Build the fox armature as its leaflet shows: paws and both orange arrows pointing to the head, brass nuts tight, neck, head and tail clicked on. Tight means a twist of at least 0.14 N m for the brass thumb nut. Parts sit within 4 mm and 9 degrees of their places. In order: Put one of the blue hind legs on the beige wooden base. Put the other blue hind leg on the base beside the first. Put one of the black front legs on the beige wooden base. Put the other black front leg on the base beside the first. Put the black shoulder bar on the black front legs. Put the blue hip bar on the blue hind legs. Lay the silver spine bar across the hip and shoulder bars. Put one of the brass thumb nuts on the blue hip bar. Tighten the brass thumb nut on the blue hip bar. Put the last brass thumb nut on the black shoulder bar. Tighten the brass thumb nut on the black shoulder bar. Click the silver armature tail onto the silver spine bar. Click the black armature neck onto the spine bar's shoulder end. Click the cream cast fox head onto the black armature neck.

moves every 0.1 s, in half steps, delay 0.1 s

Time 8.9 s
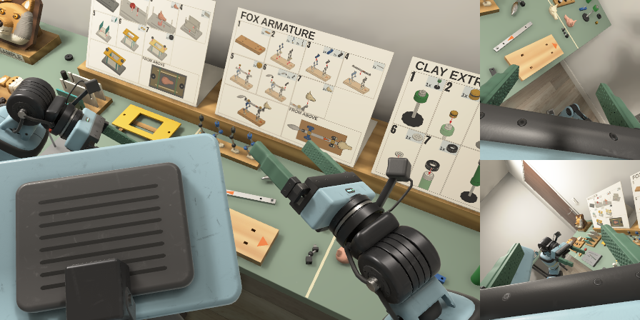C549 R513616362442493581565555552110e574673270 L442673406577562487516461409110e354700396

hold
R510512502495506495500
R524528504487514490500
R542548505479524482500
R560570506469534477500
R570580505464540472500
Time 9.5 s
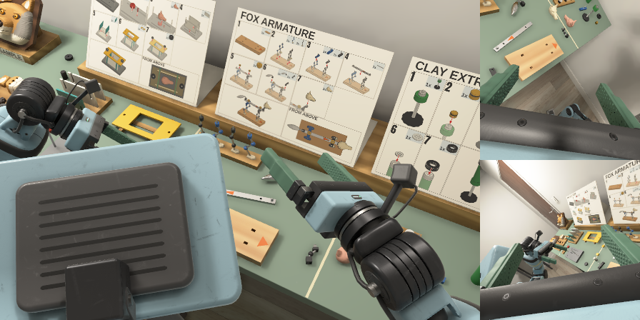C549 R520624363454509588577554535110e575670265 L442673406577562487516461409110e354700396

R576584504460540469500
R579584503459540469500
R579584501459542469500
R578582497459542467500
R576582496459540469500
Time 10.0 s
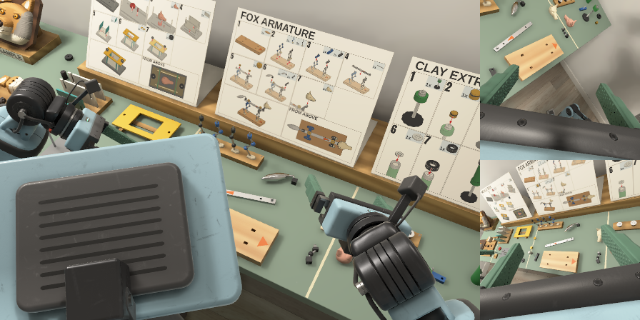C549 R541648364498550586593532484110e576659258 L442673406577562487516461409110e354700396

R570572495462536471500e490468527
R558560495465530476500e490470527
R541542497476522484500
R523526498486514490500
R512512498493506495500
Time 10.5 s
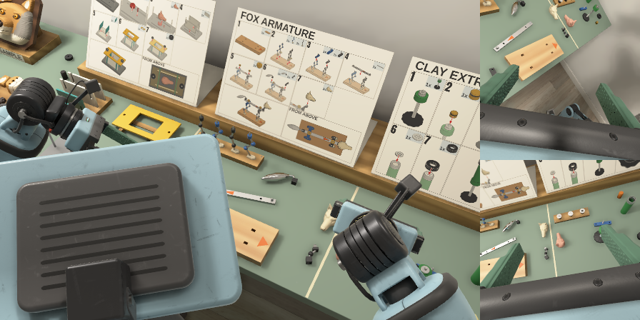C549 R557664362532570564588503453110e574653263 L442673406577562487516461409110e354700396

hold
hold
R498500500500500500500
hold
B501500502
B504501511
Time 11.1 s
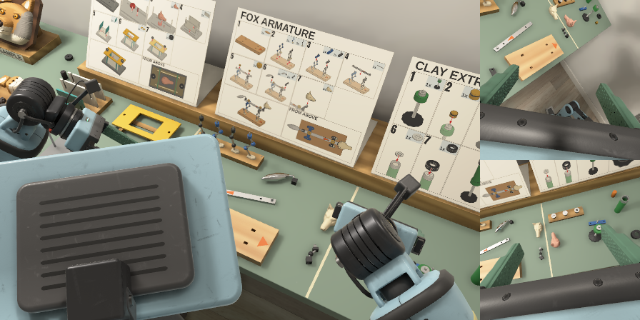C549 R558665362534571562588500452110e574652264 L442673406577562487516461409110e354700396

B509503527
B514506544
B519508556
B521508562
B520508562
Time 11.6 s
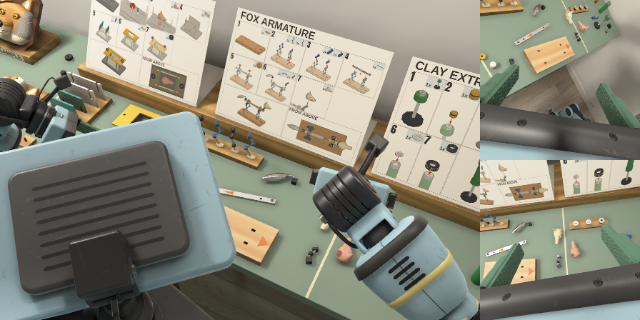C549 R547665386524571566594500465110e577652287 L426673413578562498529461413110e343700390

B518507555
B515505543
B509503528
R502500498
hold
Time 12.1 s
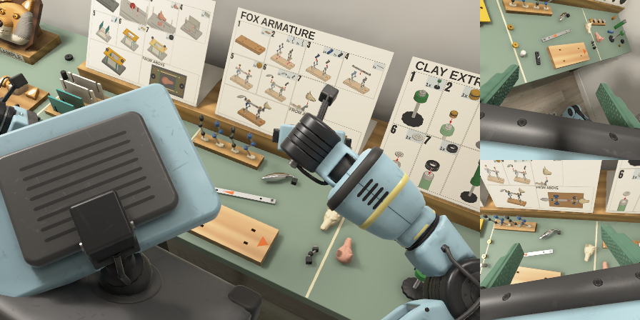C549 R532666411513571569598500481110e577652322 L408673417578562511543461419110e328700380

hold
hold
hold
hold
hold
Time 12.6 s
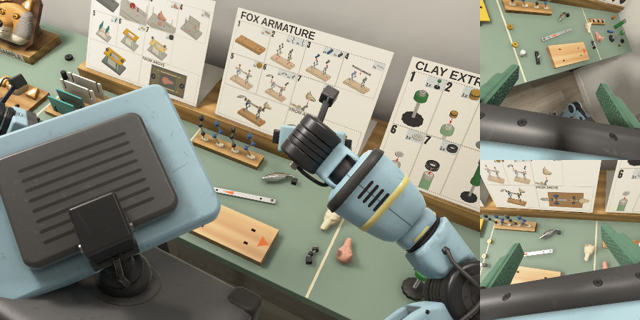C549 R532665410513571569598500481110e577652321 L408673417578562511543461419110e328700380

L501508518495494495460
L503518541489488490460
L510528562486482488460
L516538576482480487460
L527546580478480486460
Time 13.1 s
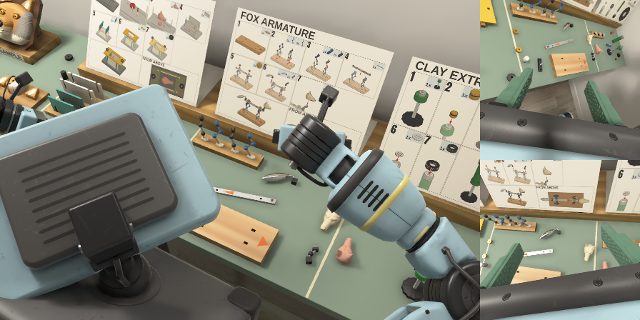C549 R532665410513571569598500481110e577652322 L410678427581558514548451427067e329702379

L540548578478482488470
L554548568479486491500
L562546557481490493500
L558538544484494497500
L550528530490496498500e509458534
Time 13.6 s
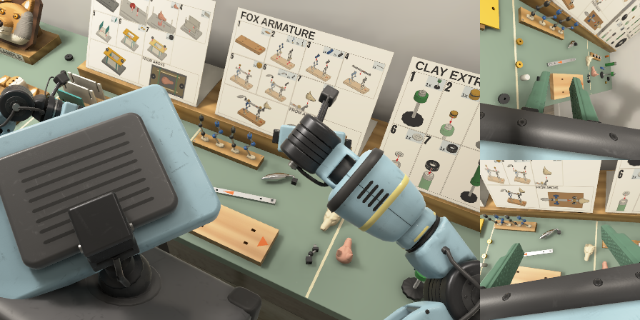C549 R532665410513571569598500481110e577652322 L423692446583554513552434446030e329694384

L544524526492496499500e525500534
L548524526492496501500e548542542
L563526527491498503500e568558552
L577528525489502504500e580550558
L588526521490502509500e588536559
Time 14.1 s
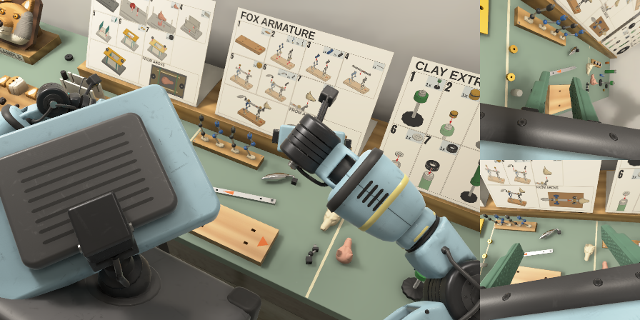C549 R532665410513571569598500481110e577652322 L438699453582556510554430453030e339697396

L595524516494504511500
L597524512496506513500
L598522508499506518500
L598520506502506523500
L596518506506506527500
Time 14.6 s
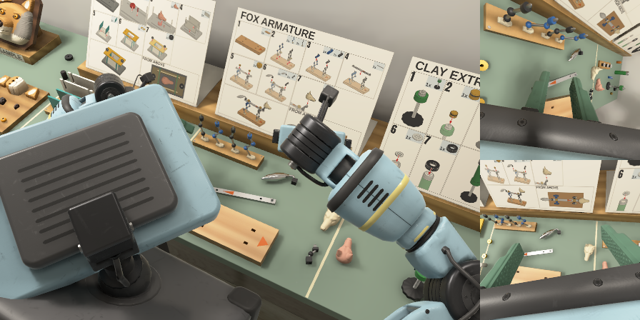C549 R532665410513571569598500481110e577652322 L465706457573568503561436453030e365703411

L592518509510508536500
L582518518517506543500
L553512537524500551500
L519502558528496553500
L487490567527490547500
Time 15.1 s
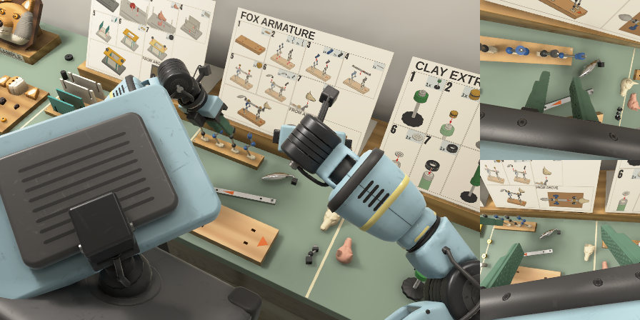C549 R532665410513571569598500481110e577652322 L484710463541591512578473443030e397692422

L469486564524488536500
L473498542515492521500
L487514518507496509500
L495514505
L500506500
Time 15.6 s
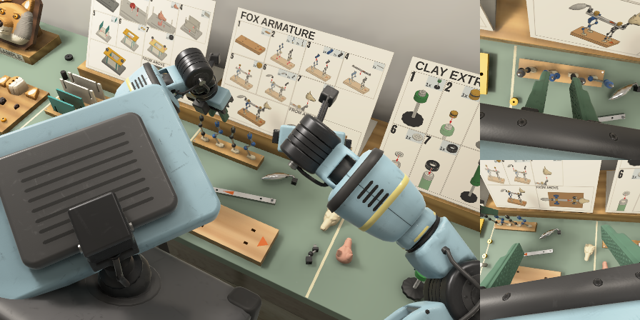C549 R532665410513571570598500481110e577652322 L479710475517595528585500447030e406682423

hold
hold
L493514505
L487528508500498502500
L489534506
L495532503
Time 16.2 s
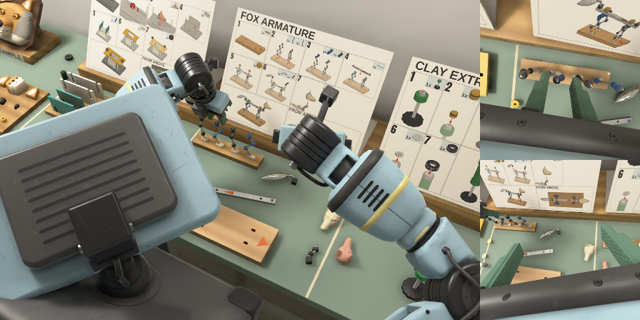C549 R532665410513571570598500481110e577652322 L478714476516595528585501448030e405684423

L498524502
L500516500
L500508500
hold
hold
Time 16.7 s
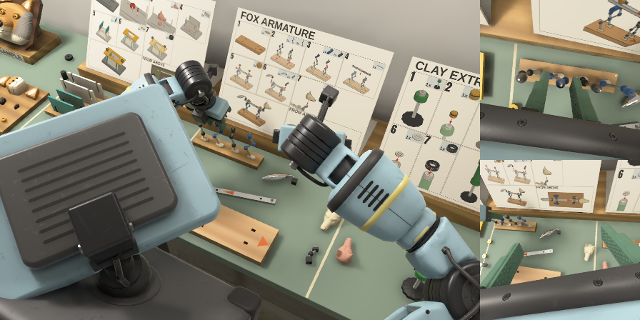C549 R532665410513571570598500481110e577652322 L477719476516595528585501448030e404687423

L500500500500500500470
hold
hold
hold
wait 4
L500486500
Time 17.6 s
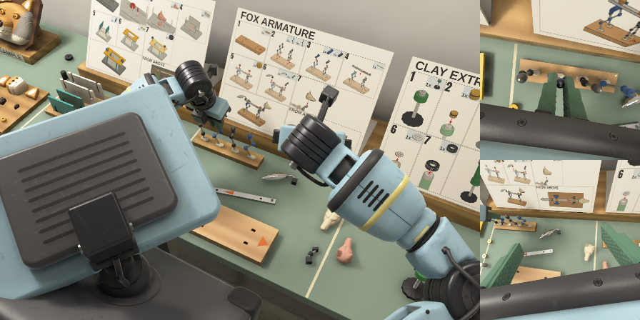C549 R532665410513571570598500481110e577652322 L477719476516595528585501448011e404687423

L500470498
L500454488
L496448473
L493458444
L490478413
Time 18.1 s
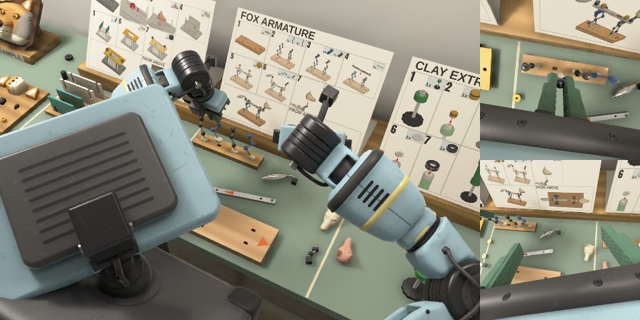C549 R532665410513571570598500481110e577652322 L477708472516595528585501448011e403683423

L489492397
L487498394498502498500
L489500393e467500501
L489500393e469474505
L487502393e473462506
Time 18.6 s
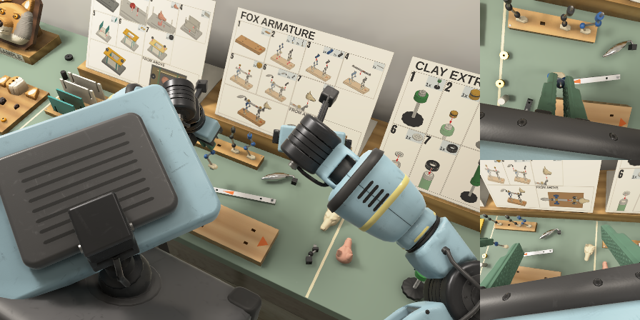C549 R532665410513571569598500481110e577652322 L474707443517594529585500447011e394686423

L488504391e485474504
L490504391496502499500e495476503
L491506395e501468504
L491514409e508472503
L492522426498500500500e512492502
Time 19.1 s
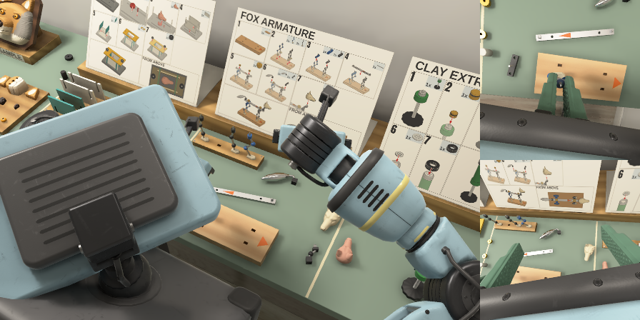C549 R532665410513571570598500481110e577652322 L471708415518594529585500447011e391677424

L495526457
L499524484
L501516496
hold
hold
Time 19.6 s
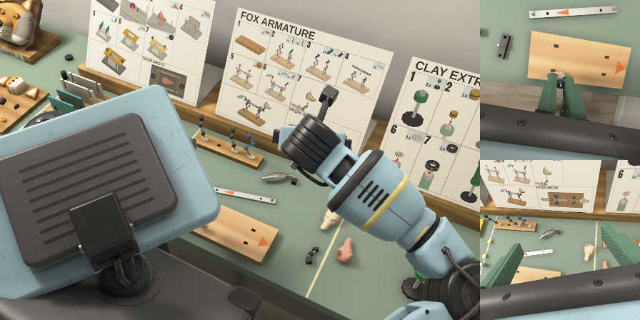C549 R532665410513571569598500481110e577652322 L470713407518594528585499447011e393678424

hold
L501504506502500502500
L500508512501498504500
L500506510
L499504504
L500506500
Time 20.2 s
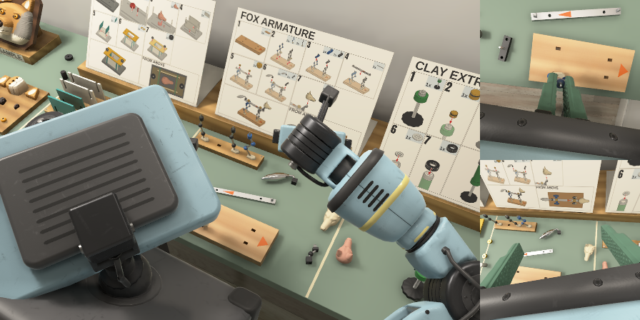C549 R532665410513571570598500481110e577652322 L471714409516594529585501448011e393678424

L500510498
L500512500
L500516500
L500522500
L500528500
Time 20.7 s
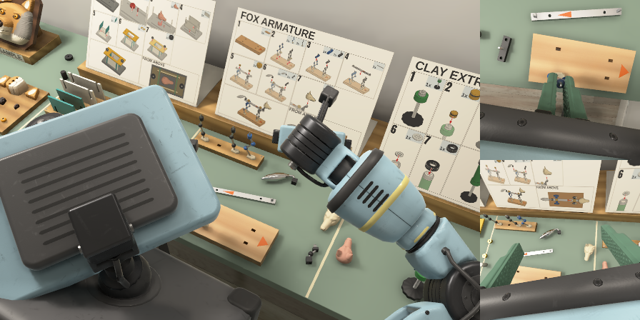C549 R532665410513571570598500481110e577652322 L470715409517594529585501448011e393679424

hold
hold
hold
L498508500
L498496500497500504500
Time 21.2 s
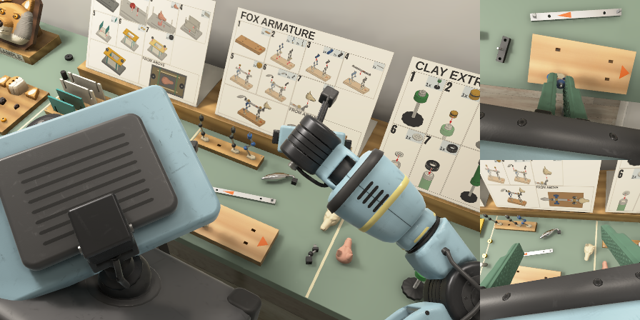C549 R532665410513571570598500481110e577652322 L471716409517594530585501448011e393679424

L500488500
L500482500
hold
hold
hold
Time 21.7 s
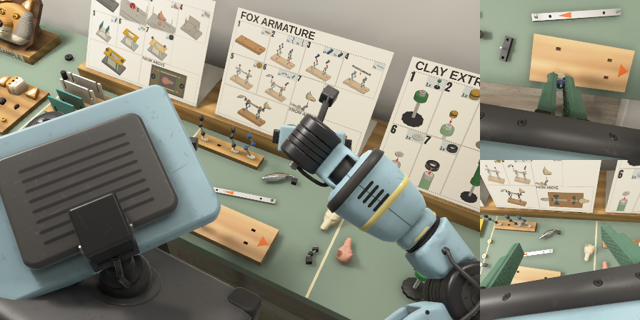C549 R532665410513571570598500481110e577652322 L470714408516594529585502448011e393678424

L498506502
L497512504
L497512504
L498510500
L500512498
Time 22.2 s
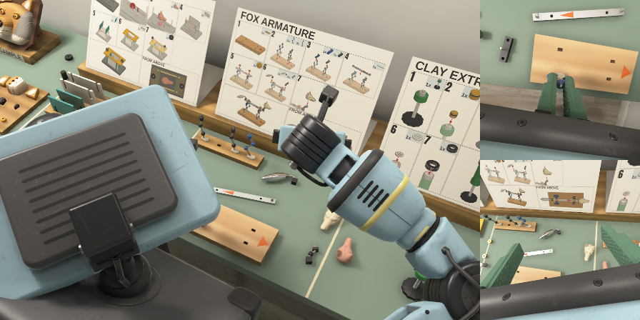C549 R532665410513571570598500481110e577652322 L470716409516594529585502448011e392679424

L500514500
L500514500
L500512500500500498500
hold
L500502500
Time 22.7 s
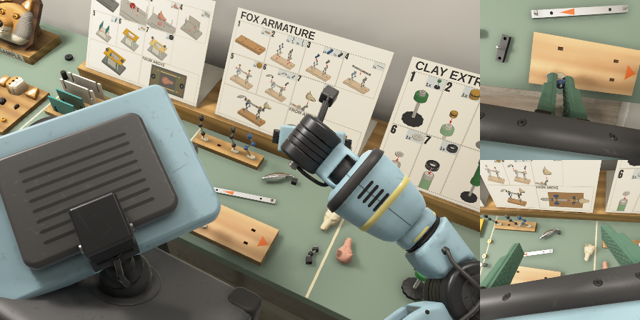C549 R532665410513571570598500481110e577652322 L470719409516594529585501448011e392681424

hold
hold
L500502500500500500517
L500500500
hold
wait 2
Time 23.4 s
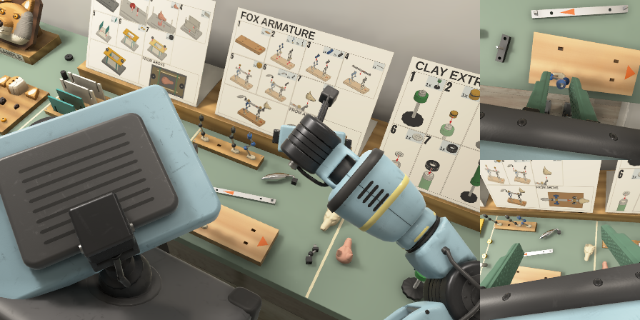C549 R532665410513571570598500481110e577652322 L470719409516594529585501448028e392681424

hold
L500480500
L503460507
L517460529500504500503e506470503
L533470556500506502500
L545482574500506502500
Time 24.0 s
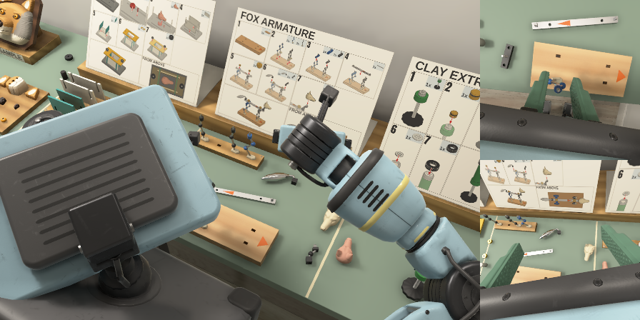C549 R532665410513571570598500481110e577652322 L472712414517594529584501446031e392677424

L549492583500508500500
L550494587500508498500
L550494587500506498500
L550494587502508500500
L552496588502508500500
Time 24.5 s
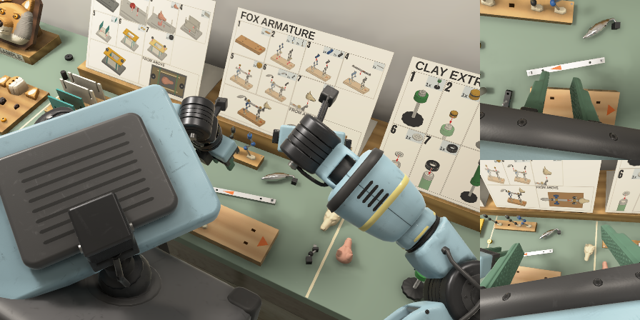C549 R532665410513571569598500481110e577652322 L486709437518595527581501441031e399675425

L552496588500508498500
L551496585500508498500
L546498578502506498500
L538504565502504498500
L524514540
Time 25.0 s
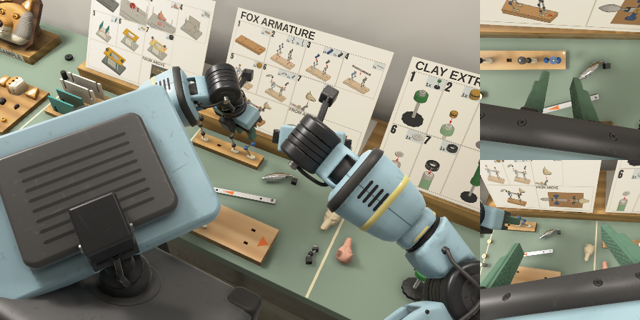C549 R532665410513571569598500481110e577652322 L498708459520595525576501435031e414673423

L511520518502502500500
L503514505
L500504500
hold
hold
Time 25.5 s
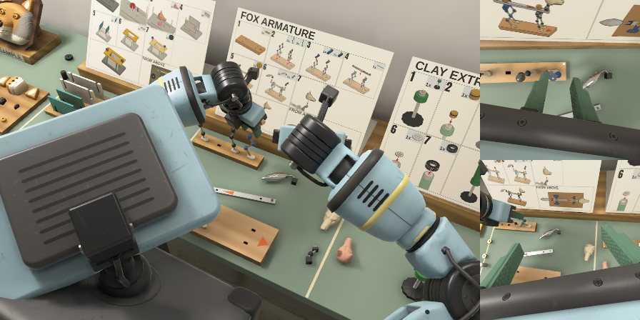C549 R532665410513571570598500481110e577652322 L501711463520595525575501434031e419673422

L497512506500498500500
L492524511
L492530511502498500500
L495528505
L498522502
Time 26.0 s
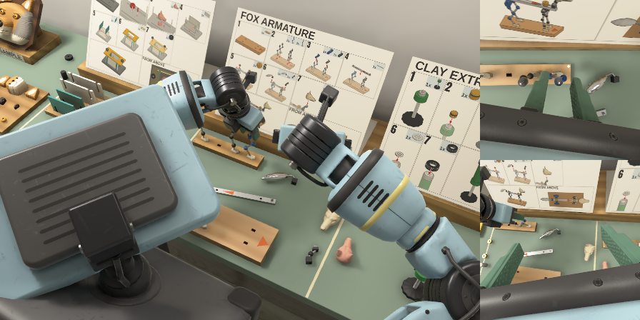C549 R532665410513571569598500481110e577652322 L499716465520594526576502435031e418675422

L500514500
L500508500
hold
hold
hold
L500500500500500500469
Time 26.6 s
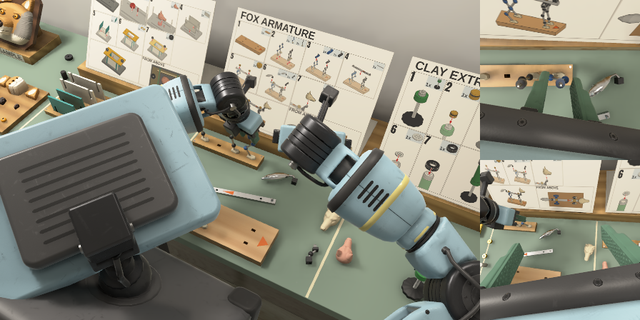C549 R532665410513571570598500481110e577652322 L499719465520594527576502435031e417677422

hold
hold
hold
hold
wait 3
L500486500
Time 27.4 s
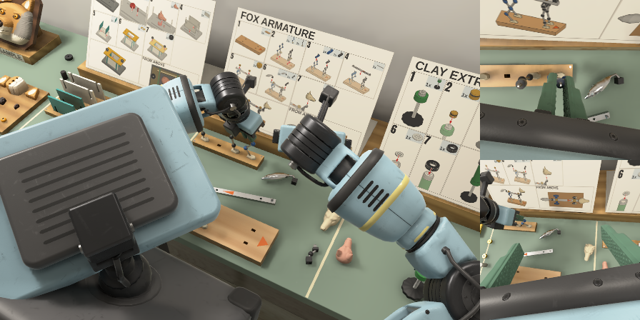C549 R532665410513571570598500481110e577652322 L499719465520594527576502436011e417677422

L500470498
L495456491
L489454482
L475466455
L461484429
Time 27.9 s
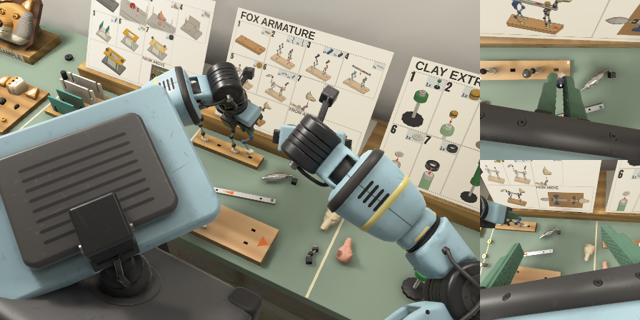C549 R532665410513571570598500481110e577652322 L497709462520594527576502436011e416673422

L453496417e436502510
L452500413498500500500
L452500413
L451500415
L453500415
